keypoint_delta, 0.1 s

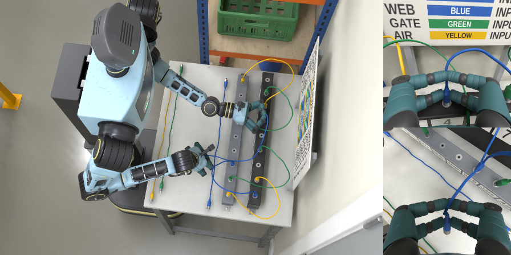R -34 1763 500, 29 90 31, 52 12 -84, 0, tips 19 -4 106, 19 5 106, -19 11 107, -19 -11 107. L 211 1723 638, 97 5 -22, -22 1 -98, 0, tips 19 4 107, 19 -5 106, -19 -12 108, -19 10 107. Base. Camera 1849, -4 94 33, 100 4 0

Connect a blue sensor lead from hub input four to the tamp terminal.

R496490487531476527532477528t500512490i500482482m500481481r500519481 L500500500t500487488i500518481m500520481r500481482 B500500500
